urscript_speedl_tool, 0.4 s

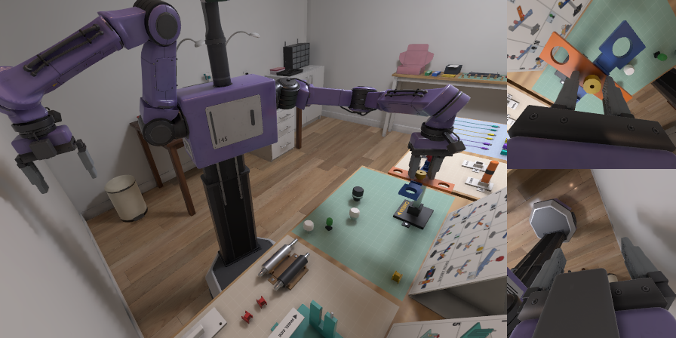R -478 285 475, 0 100 0, -88 0 -48, 94. L 459 434 590, 0 100 0, -97 0 25, 40. Base. Camera 682, -5 53 85, 100 10 0

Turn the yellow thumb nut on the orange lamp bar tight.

speedl(in_tool([0.000, 0.000, 0.000, 0.00, 0.00, 0.00]), a=5) # right
rq_move(0) # right
speedl(in_tool([0.000, 0.000, 0.000, 0.01, 0.00, -2.09]), a=5) # left
rq_move(147) # left
set_base([0.000, 0.000, 0.000])
